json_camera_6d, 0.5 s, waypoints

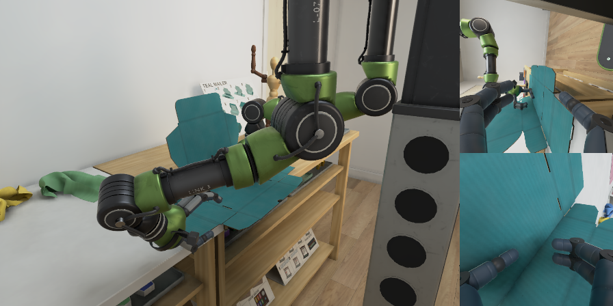R -7 82 1020, -61 79 -5, -66 -54 -52, 45, tips 0 -33 131, 12 29 130, -12 29 131. L -43 145 713, 68 -4 73, -13 98 17, 70, tips 0 44 144, 12 -43 145, -12 -43 145. Base. Camera 436, -1 -95 -32
{"right": {"position": [-0.007, 0.082, 1.020], "rotation": [0.441, 0.288, -0.850, -0.662, -0.535, -0.524], "gripper": 0.045, "thumb": [0.000, -0.033, 0.131], "index": [0.012, 0.029, 0.130], "middle": [-0.012, 0.029, 0.131]}, "left": {"position": [-0.043, 0.145, 0.713], "rotation": [0.716, 0.216, -0.663, -0.133, 0.976, 0.174], "gripper": 0.070, "thumb": [0.000, 0.044, 0.144], "index": [0.012, -0.043, 0.145], "middle": [-0.012, -0.043, 0.145]}, "base": [0.000, 0.000, 0.000]}

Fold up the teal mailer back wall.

{"right": {"position": [-0.003, 0.095, 1.024], "rotation": [0.445, 0.287, -0.849, -0.663, -0.531, -0.527], "gripper": 0.048, "thumb": [0.000, -0.036, 0.132], "index": [0.012, 0.029, 0.130], "middle": [-0.012, 0.029, 0.131]}, "left": {"position": [-0.044, 0.145, 0.713], "rotation": [0.716, 0.216, -0.664, -0.133, 0.976, 0.174], "gripper": 0.070, "thumb": [0.000, 0.044, 0.144], "index": [0.012, -0.043, 0.145], "middle": [-0.012, -0.043, 0.145]}, "base": [0.000, 0.000, 0.000]}
